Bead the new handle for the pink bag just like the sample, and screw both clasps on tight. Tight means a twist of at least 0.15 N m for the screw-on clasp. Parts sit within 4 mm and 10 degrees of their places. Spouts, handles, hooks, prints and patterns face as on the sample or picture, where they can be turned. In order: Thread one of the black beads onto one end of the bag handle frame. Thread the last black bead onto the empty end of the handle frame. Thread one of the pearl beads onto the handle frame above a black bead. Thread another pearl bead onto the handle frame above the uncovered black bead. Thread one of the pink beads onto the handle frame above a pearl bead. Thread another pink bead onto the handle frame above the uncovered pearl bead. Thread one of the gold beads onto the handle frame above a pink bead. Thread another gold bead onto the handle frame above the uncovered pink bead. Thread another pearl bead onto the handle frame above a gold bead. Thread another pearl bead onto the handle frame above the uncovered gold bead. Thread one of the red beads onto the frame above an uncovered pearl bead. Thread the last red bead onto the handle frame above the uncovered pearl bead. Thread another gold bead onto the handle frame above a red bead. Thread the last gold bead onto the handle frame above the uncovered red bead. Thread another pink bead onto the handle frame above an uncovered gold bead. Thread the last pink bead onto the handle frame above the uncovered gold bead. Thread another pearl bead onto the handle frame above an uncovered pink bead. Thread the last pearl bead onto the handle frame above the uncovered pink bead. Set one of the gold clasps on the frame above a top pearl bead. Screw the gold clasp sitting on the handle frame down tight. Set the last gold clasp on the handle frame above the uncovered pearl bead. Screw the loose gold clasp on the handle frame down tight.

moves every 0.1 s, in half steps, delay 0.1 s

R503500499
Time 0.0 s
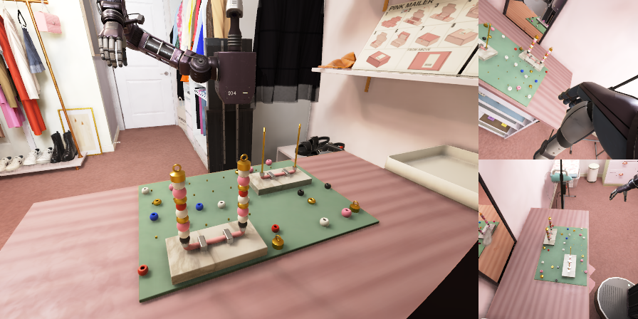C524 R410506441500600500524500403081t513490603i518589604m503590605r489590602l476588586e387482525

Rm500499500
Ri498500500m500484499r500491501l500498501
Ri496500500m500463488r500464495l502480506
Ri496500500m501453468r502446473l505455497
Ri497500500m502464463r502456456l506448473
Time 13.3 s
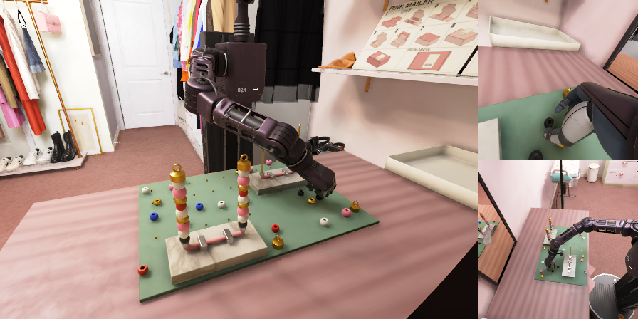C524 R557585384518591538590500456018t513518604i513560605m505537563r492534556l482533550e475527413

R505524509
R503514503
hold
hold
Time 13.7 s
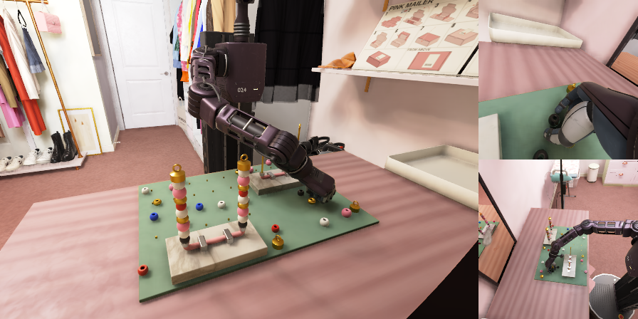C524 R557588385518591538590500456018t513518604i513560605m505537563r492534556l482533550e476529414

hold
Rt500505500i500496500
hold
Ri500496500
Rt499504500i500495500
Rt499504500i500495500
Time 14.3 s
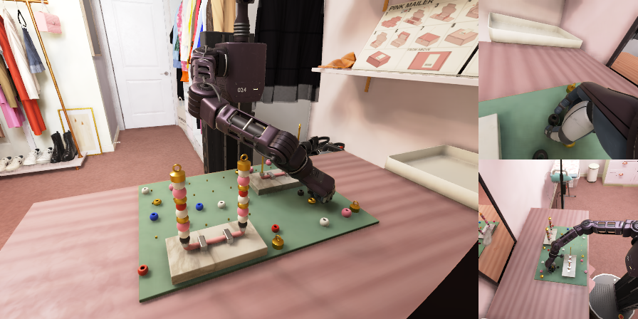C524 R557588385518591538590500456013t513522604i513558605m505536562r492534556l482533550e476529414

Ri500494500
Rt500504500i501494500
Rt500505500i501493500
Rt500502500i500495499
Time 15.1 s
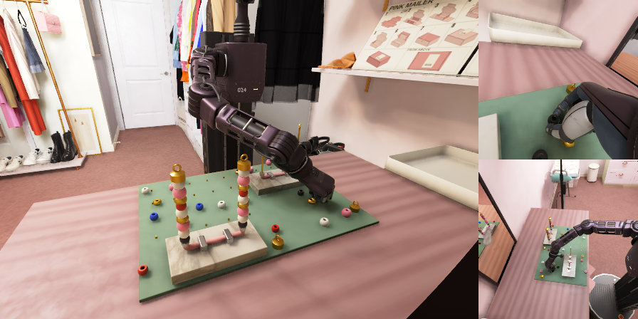C524 R557588384518591538590500456007t513525604i513552606m505537560r492534554l482533549e476529414

R501496503i501490497m500500497r500500498
R501486503t501509498i501491498r500500498l500500498
R500470504498502499500t501506499i500494498m500500497r500500498l500500498
R500448506498510499500e476452484
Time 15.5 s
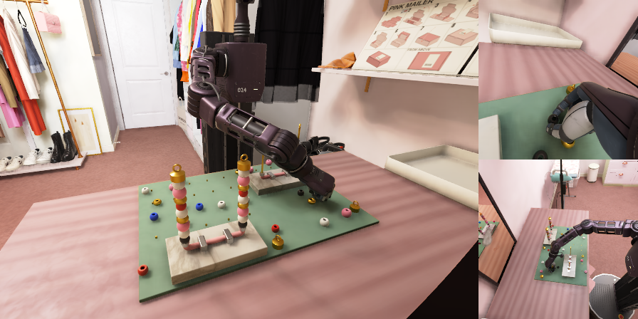C524 R557586385518591537589500455007t513525605i513553606m505537557r492534551l482533546e475527413

R500428511500522500500i500494498m500500499r500501499l500501499
R499416514500532500500m500500501
R498416521500538500500
R498414527501540498500t501508498i501493498
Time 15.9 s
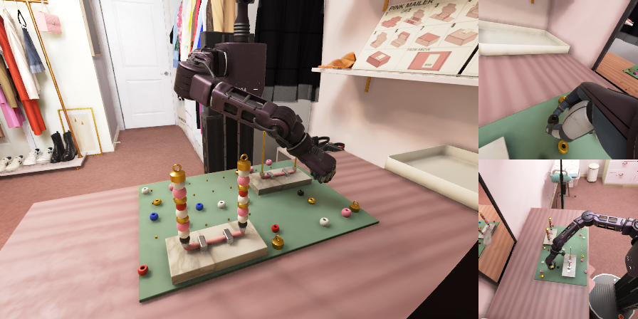C524 R557571387525591532579500439007t513525605i513553606m506537556r492534550l482534545e468510410

R496412531503540499500t501509498i501492498m500500499r500501499
R494406536502540501500t501510498i501491498l500500499
R489398543502542501500t501511497i501490497m500501498r500501498
R481402553500542500500i502489497l500501498
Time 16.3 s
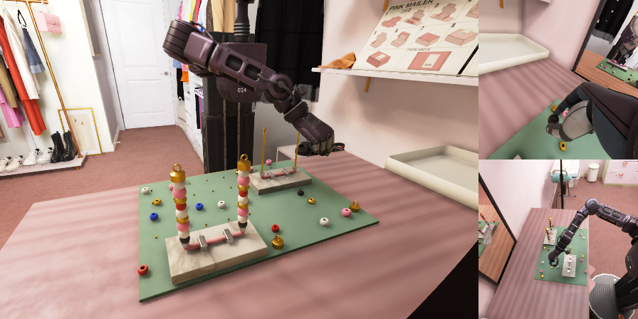C524 R556552393533591524560500420007t513526605i513553606m506537555r492535549l482534545e464489412

R473416563501542498500m500501498r500501498
R466438570502540501500
R462464575502538501500e487470512
R465486568502532501500e494478509
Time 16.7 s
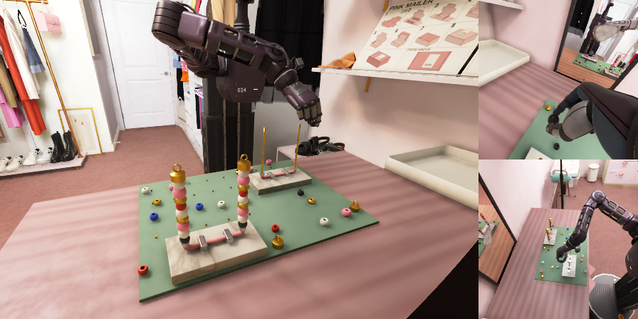C524 R549539406539591514535500406007t512526605i513553606m506538554r492536547l482535543e458481414

R473502552500524500500
R483508532502514501500
R493508517t502508498i501490497m500500499
Rt502505498i501493498m500500501r500500501
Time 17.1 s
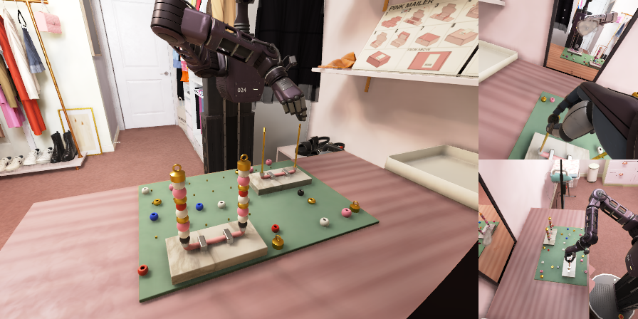C524 R545539413541591510524500403007t512526605i513553606m506538553r492536547l482535543e458480415

R501500503m500499502r500499502l501499501
Ri500494498m500499503l501499502
R501500503r500499502
R501508503
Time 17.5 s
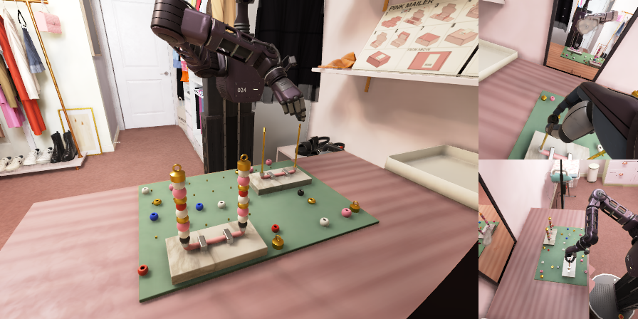C524 R545540413541591510524500403007t514525604i513553606m506537556r492535549l482534545e458481415

R501518503
R501528503
R501538503
R503554503e515536489
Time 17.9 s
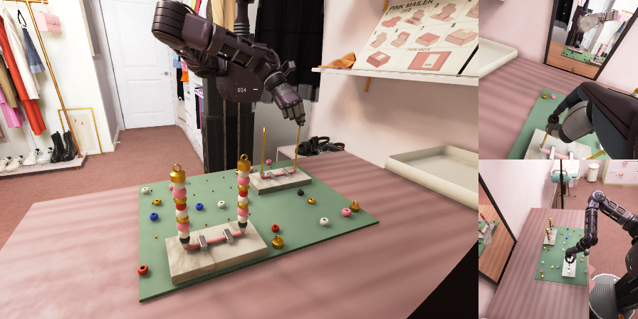C524 R545545413541591511524500403007t514525604i513553606m506537556r492535550l482534545e459484413

R501572503e518546488
R501588503e520560487
R501596503e516572487
R501594503t500506499m500500501l500500501e513572490
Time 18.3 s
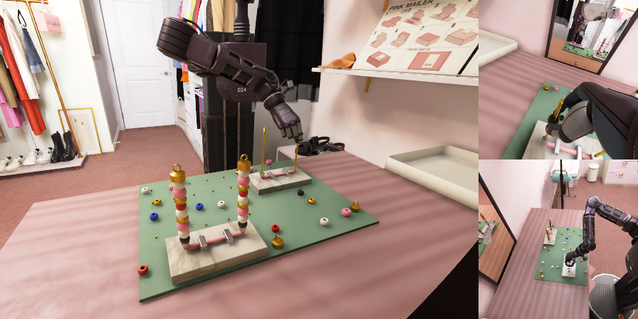C524 R545561413541591511524500403007t514525604i513553606m506537556r492535550l482534545e463496411

R499586502e515566495
R501564503
R501544503
R501522503
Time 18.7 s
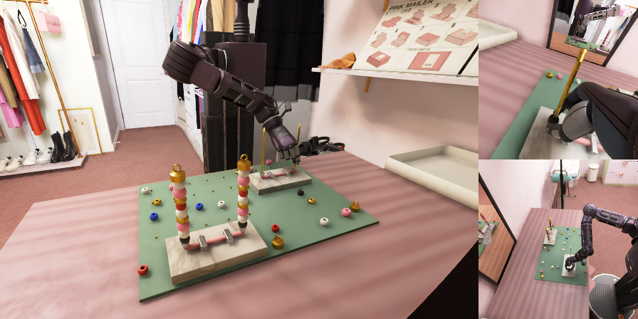C524 R545576413541591511524500403007t513525604i513553606m506537557r492535550l482534546e465506410

hold
hold
hold
R499500502t500503499i500497499
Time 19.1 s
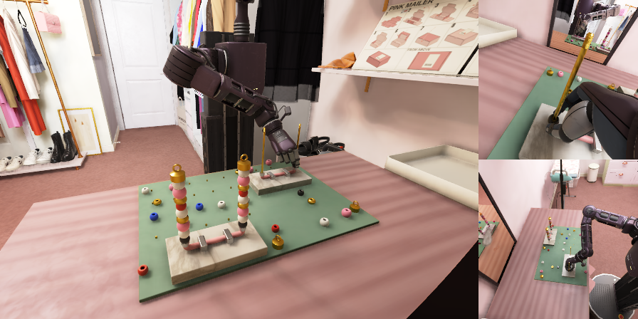C524 R545576413541591510524500403007t513525604i513553606m506537557r492535550l482534546e465507410

Rt500499500i500499500
R497502501t500498500i500502500
R497500501t500496500i500504500
R495486502499502502500t500493500i500508500m500500501r500500501l500500501
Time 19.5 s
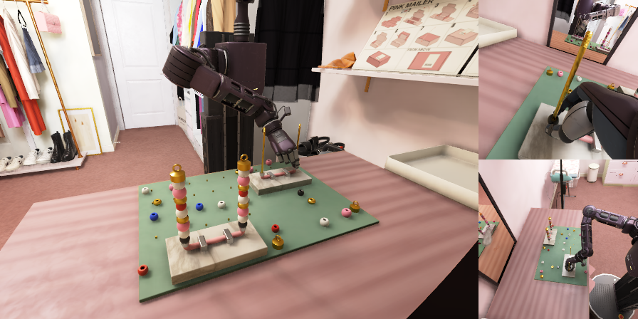C524 R544577413541591511524500403010t513523605i513555606m506537557r492535550l482534546e464507410

R491466501499504502500t500495500i500506500m500499503r500499502
R485436500499510502500r500498503l500500501e484452502
R480412503499516504500m500500504l500500501e487430506
R481398505497524507500r500500502l500500501e501414509
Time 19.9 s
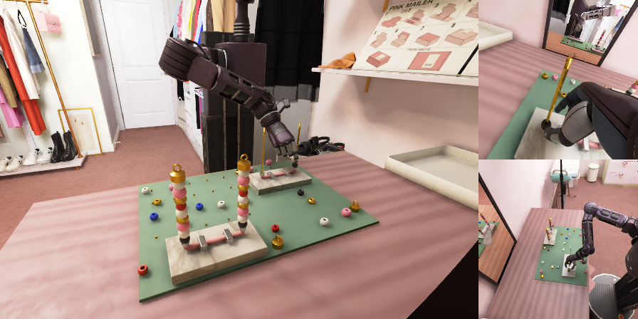C524 R541566413540591508518500402018t513518604i513561606m506536560r492533553l482534547e462499410

R484396507498532510500l500500501e523392518
R491404505499538513500r500501502l500499502e543380528
R496416499501538513500e549382539
R504430489500538515500e552396544
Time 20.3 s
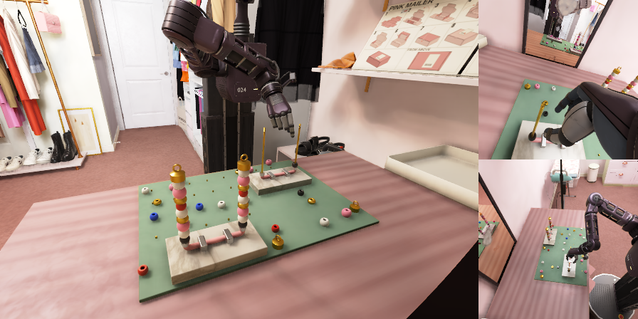C524 R539549413535594499498500400018t513518604i513561606m506536562r492534555l482534549e466483413

R511442478502538516500e553416545
R520460465502538516500e563436542
R527480453504536517500l501500501e573456537
R533512444506536517500e580494521
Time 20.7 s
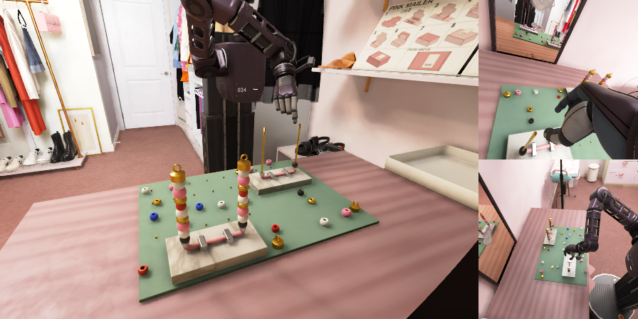C524 R541539406522597493469500405018t513518604i513561606m506536562r492534555l482533550e481463424

R535540443506536517500
R529568447507536516500
R523586458508536514500
R514602469508536512500
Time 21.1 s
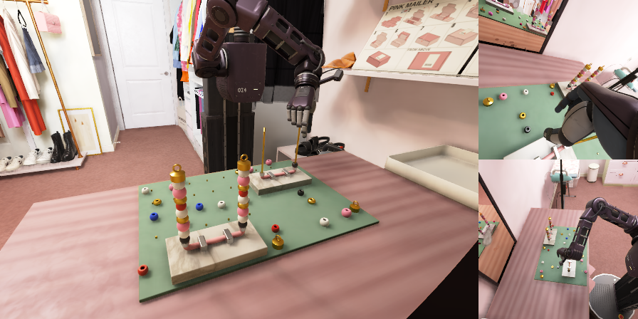C524 R547551395509599495446501416018t513518604i513561606m506536562r492534555l483533550e496474423

R508608480506536511500
R501606487505536509500e558588501
R496600494505532509500e551582507
R494574500504524506500e534562507
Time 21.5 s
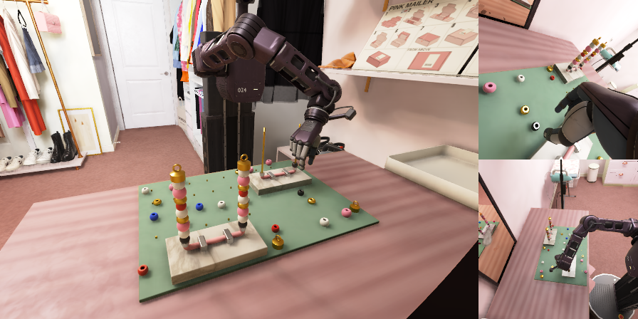C524 R547572392502600499427500431018t513518604i513561606m506536562r492534555l483533550e508492422

R492552503505516504500e516544504
R494526504502508501500e509518504
R497508503e504504501
R499498502
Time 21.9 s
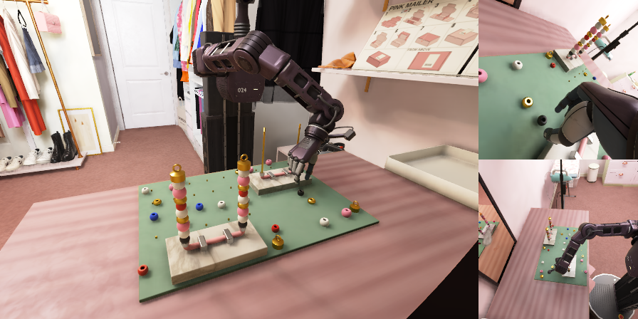C524 R546579392500600501422500437018t513518604i513561606m506536562r492534555l483533550e511498423

hold
hold
R501508498
R500518496
R498528495e498532495
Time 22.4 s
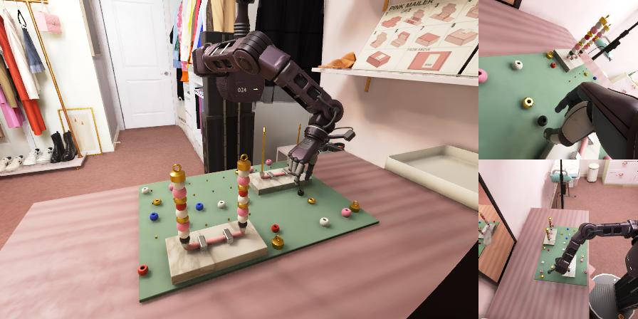C524 R546581391500600501422500437018t513518604i513561606m506536562r492534555l483533550e511499423

R498534495e496540494
R498532495
R498526499
R500512500
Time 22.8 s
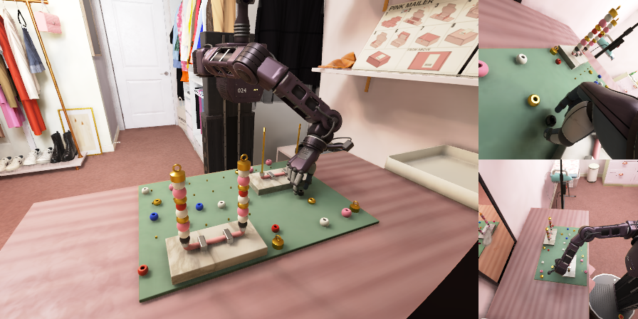C524 R546587390500600501422500437018t513518604i513561606m506536562r492534555l483533550e510506422

hold
R501500503
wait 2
Rt500505500i500493500
hold
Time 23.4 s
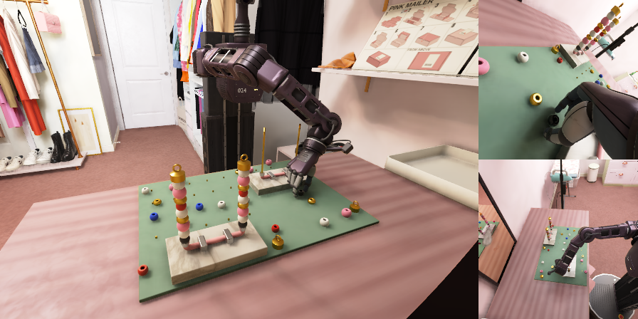C524 R546588390500600500422500437017t513519605i513560606m506536562r492534555l483533550e510507422

Rt500505500i500493500
Rt500504500i501493500
Rt500504500i501493500
Rt500504500i501493500
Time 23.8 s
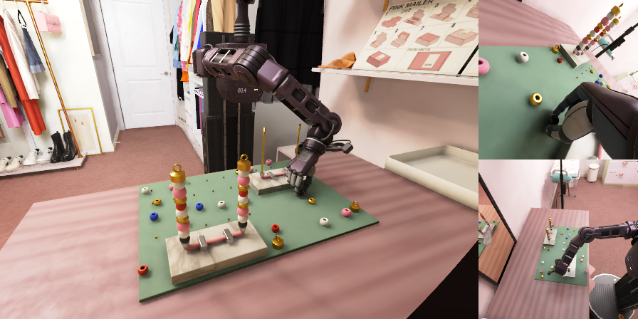C524 R546588390500600500422500437008t513524605i513552606m506537562r492534555l483533550e510507422

Rt500504499i500494498l500500499
Rt500508497i501490496m500500498r500500498l500500498
Rt501510497m500500497
R499496502t501512497i502489497r500500497l500500498
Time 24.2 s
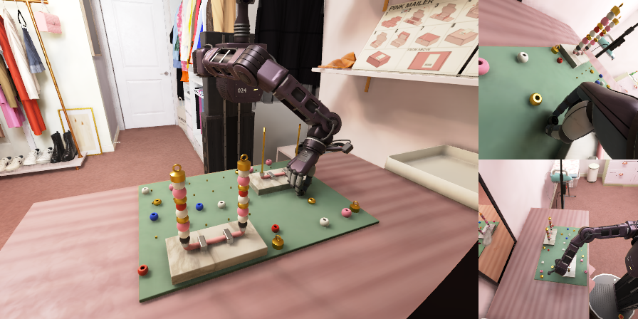C524 R546588390500600500422500437007t513524604i513550606m506537560r492534554l482533549e510507422

R499484502m500500497l500500498
R499470502500496500500r500500498
R498456499500488500500m500500497r499500498l500500498
R497444497500476500500
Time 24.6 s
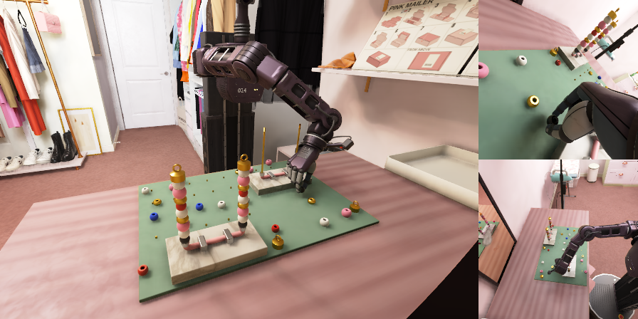C524 R545583390500600500425500434007t513524605i513550606m506537557r492534552l482533547e509502422

R498438495500466500500m500500497r500500498l500501498
R497440497500462500500
R494444498500460500500m500500498r500501498l500501498e468440494
R494446498500460500500e464444494
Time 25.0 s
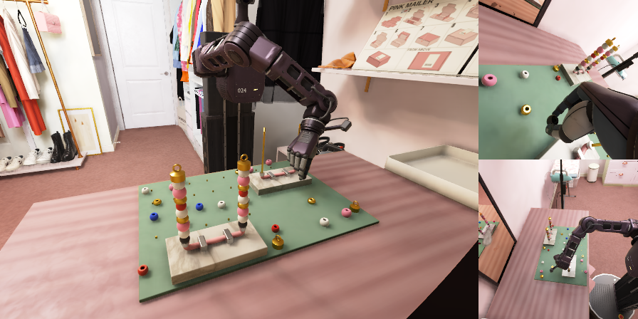C524 R545571389500600500444500417007t513524605i513550606m506537554r492534549l482534545e502490420

R492448499500460500500e456454491
R491448501500460500500m500501499r500501498l500501499
R487446506500460500500
R483440511500462500500
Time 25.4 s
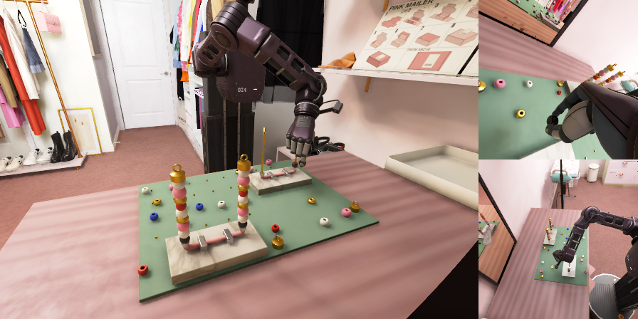C524 R543561388500600500469500405007t513524605i513550606m506538553r492535547l482535543e493481418

R473434519500462500500
R462426530500460500500
R453428537500460500500e414438516
R452436539500460500500
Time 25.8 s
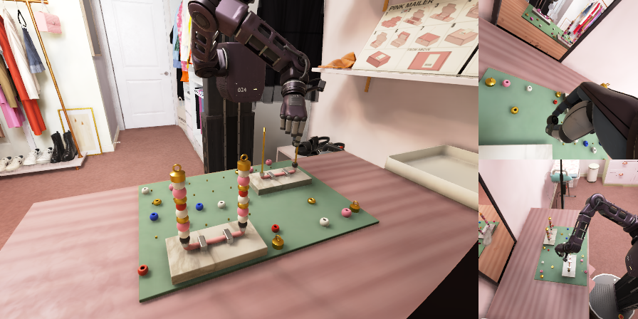C524 R536547393500600500496500400007t513524605i513550606m506538553r492535547l482535543e477469420

R454452536502460501500e409474512
R459466529502460501500e405502501
R459480523500462500500e406518498
R455490521500464500500e408528498
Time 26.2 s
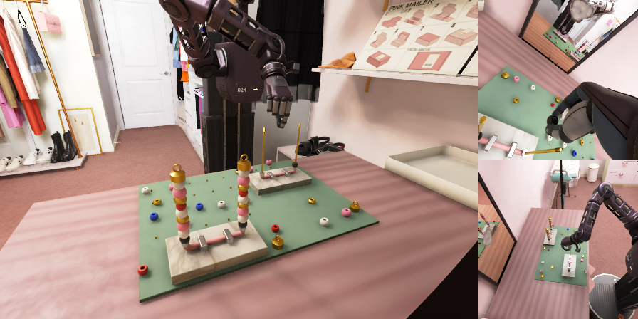C524 R526539399500600500524500403007t513524605i513550606m506538553r492535547l482535543e459467421

R457496522499470502500e418530502
R463502518500478500500e436524505
R476506512500486500500t502510497i501489496r500501500
R489504506
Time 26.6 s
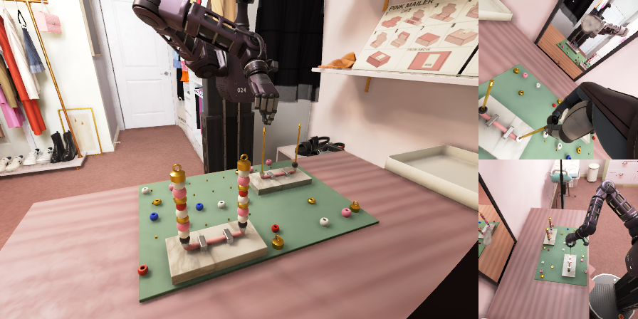C524 R519539402500600500540499408007t513524605i513550606m506538553r492536547l482535543e445472422

hold
hold
hold
R503506499
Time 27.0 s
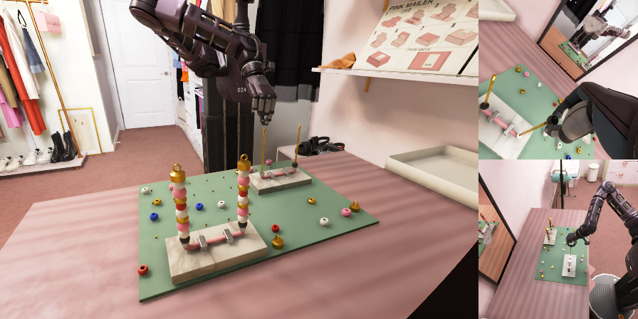C524 R518540402500600500540500409008t514524604i513550606m506538553r492536547l482535543e445472422

R503514497e499520491
R503524497e500536485
R502528501
R499526502503500493500
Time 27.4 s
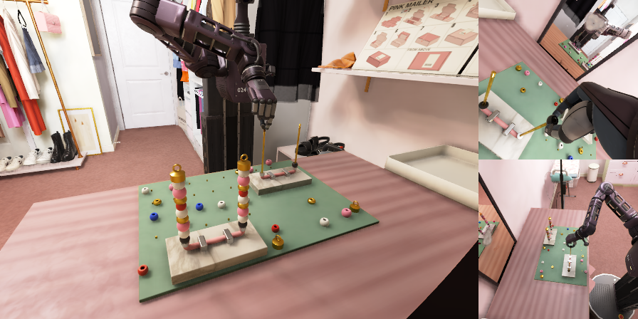C524 R519544401500600500540500409008t514524604i513550606m506538553r492536547l482535543e445477419

R497522501507500481500
R496518500510500474500
R496514500514500469500
R496512499515500467500
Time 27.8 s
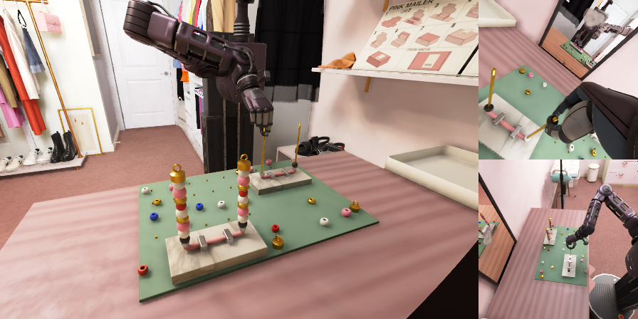C524 R518548402516599507540500409008t514524604i513550606m506538553r492536547l482535543e437484420

R496512499513500466500
R496522500512500470500
R497538501510500474500
R500566500508500484500
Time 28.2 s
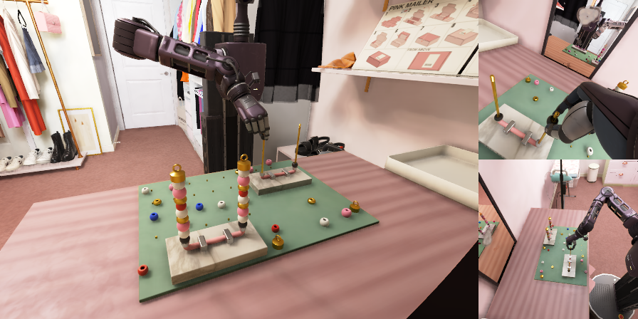C524 R518552401536592515540500409008t514524604i513550606m506538553r492536547l482535543e428493422

R502590501e502552490
R501598503t500511498e514550486
R501590503
R501568503
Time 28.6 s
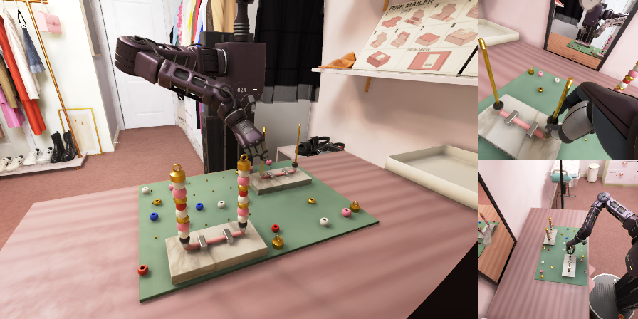C524 R518570401538591517541500409008t513524605i513550606m506538553r492536547l482535543e430504420

R501546503
R501524503
hold
hold
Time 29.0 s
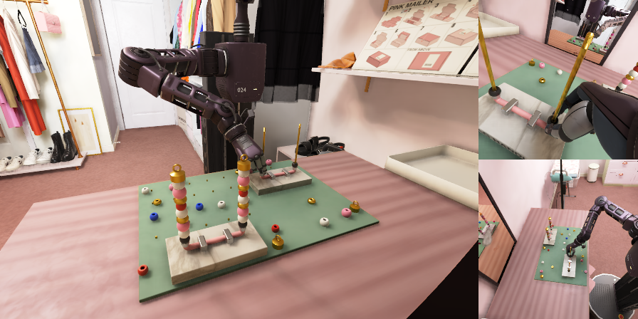C524 R518577401538591517540500409008t513524605i513550606m506538553r492536547l482535543e431508419

hold
Rt500506499i501495499
R500502500t500499500i500499500
Rt500498500i500502500
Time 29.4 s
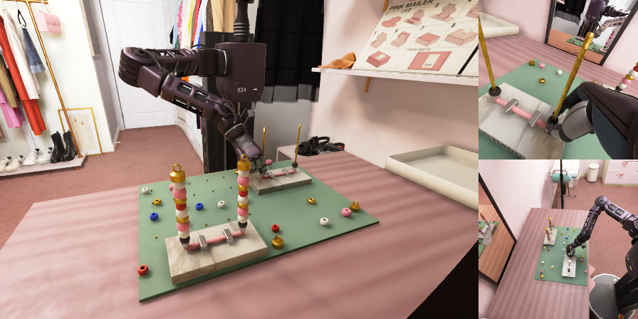C524 R518577401538591517540500409008t513524605i513551606m506538553r492536547l482535543e431508419

R496504499t500496500i500504500
R485502494t500491499i500512499m500500502r500500501l500500501
R470500484498502499500t499491499m500501503r500500503l501498504
R453500462498508499500t499497499i499507499m500499505r500498505l500499503
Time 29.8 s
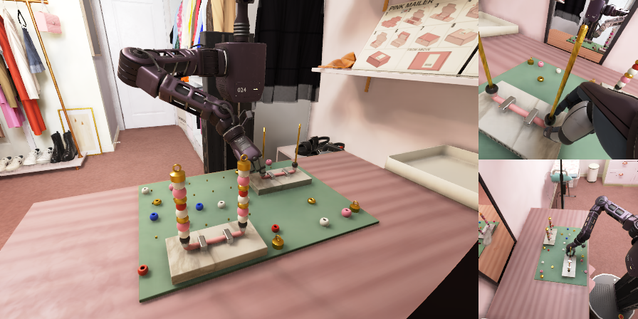C524 R515577400538591517540500408021t513516605i513560606m506538555r492536548l482535544e428508421

R444504441500516500500i500502500m499500505r500499503l500498504
R442508428500522500500m499500504r500498503l500499503e480488512
R448512424500522500500m500499504r500498503e491490505
R462512438499516502500t500501500m500500502r500499503l501500502e497500503
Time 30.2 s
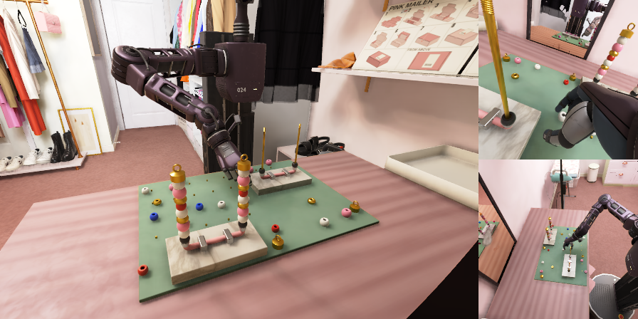C524 R504579386541591512528500404021t513516604i513562606m505537560r492534553l482533548e424507423

R476510458499508502500e497510503
R487506480m500500501e497510503
R497502492498502499500r500500501e497500501
hold
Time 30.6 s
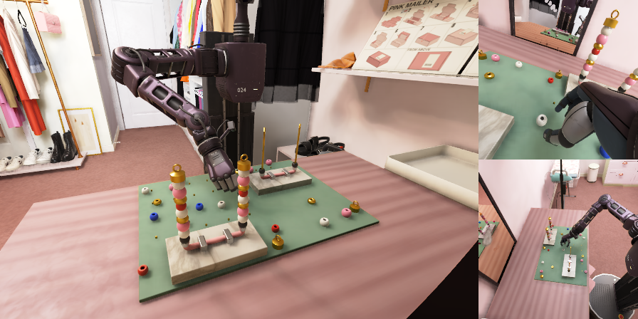C524 R500581380541591510524500403020t513517604i513562606m505537562r492534555l482533550e424508424

hold
hold
R509504504
R518512503
